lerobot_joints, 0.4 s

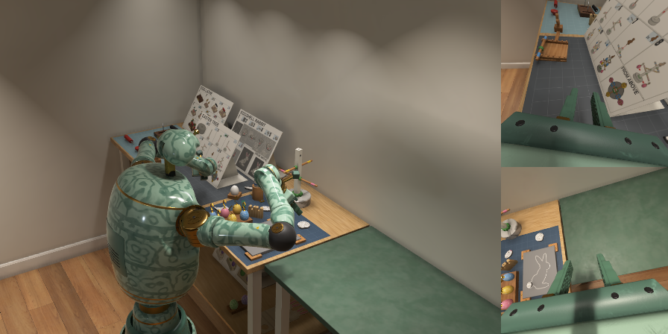R joints 122 64 -83 132 113 -108 104, 486 -254 312, 61 -1 -79, -2 -100 -1, 46. L joints 102 69 -115 98 68 -107 -32, 516 582 101, 22 80 -56, 95 -30 -6, 26. Torso joints 250. Base. Camera -642 -1734 1368, 48 76 -43, 85 -53 0
{"right_j1.pos": 121.6, "right_j2.pos": 63.8, "right_j3.pos": -83.4, "right_j4.pos": 132.3, "right_j5.pos": 112.5, "right_j6.pos": -107.7, "right_j7.pos": 103.7, "right_grip.pos": 42, "left_j1.pos": 102.2, "left_j2.pos": 68.7, "left_j3.pos": -114.8, "left_j4.pos": 98.3, "left_j5.pos": 67.7, "left_j6.pos": -106.9, "left_j7.pos": -31.9, "left_grip.pos": 23, "t1.pos": 250.4, "forward.pos": 0.0, "left.pos": 0.0, "turn_left.pos": 0.0}

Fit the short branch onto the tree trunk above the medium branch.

{"right_j1.pos": 121.7, "right_j2.pos": 63.8, "right_j3.pos": -83.4, "right_j4.pos": 132.3, "right_j5.pos": 112.6, "right_j6.pos": -107.8, "right_j7.pos": 103.8, "right_grip.pos": 42, "left_j1.pos": 101.6, "left_j2.pos": 74.4, "left_j3.pos": -117.5, "left_j4.pos": 88.9, "left_j5.pos": 63.2, "left_j6.pos": -95.8, "left_j7.pos": -37.3, "left_grip.pos": 23, "t1.pos": 250.2, "forward.pos": -0.2, "left.pos": 0.2, "turn_left.pos": 0.0}
